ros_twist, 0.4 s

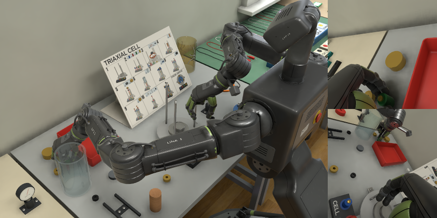R 262 100 181, 0 -1 -100, 77 64 0, 33, tips 15 23 124, 24 71 125, 6 71 126, -10 40 65, -22 40 59. L 570 473 25, 0 -1 -100, -64 -77 0, 15, tips 16 -33 124, 24 -64 125, 7 -63 125, -10 -40 62, -21 -39 56. Base. Camera -288 909 965, 53 -59 -62, -74 -67 1

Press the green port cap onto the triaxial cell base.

right_twist: {linear: {x: 0.030, y: -0.126, z: 0.141}, angular: {x: 0.00, y: -0.01, z: -0.09}}
right_gripper: {position: 0.033}
right_thumb: {thumb_x: 0.000, thumb_y: 0.000, thumb_z: 0.000}
right_index: {index_x: 0.000, index_y: 0.000, index_z: 0.000}
right_middle: {middle_x: 0.000, middle_y: 0.000, middle_z: 0.000}
right_ring: {ring_x: 0.000, ring_y: 0.000, ring_z: 0.000}
right_little: {little_x: 0.002, little_y: -0.003, little_z: 0.002}
left_twist: {linear: {x: -0.001, y: 0.000, z: 0.143}, angular: {x: 0.00, y: 0.00, z: 0.00}}
left_gripper: {position: 0.000}
left_thumb: {thumb_x: 0.000, thumb_y: 0.000, thumb_z: 0.000}
left_index: {index_x: 0.000, index_y: 0.000, index_z: 0.000}
left_middle: {middle_x: 0.000, middle_y: 0.000, middle_z: 0.000}
left_ring: {ring_x: 0.000, ring_y: -0.001, ring_z: -0.007}
left_little: {little_x: -0.001, little_y: 0.000, little_z: -0.005}
cmd_vel: {linear: {x: 0.000, y: 0.000}, angular: {z: 0.000}}
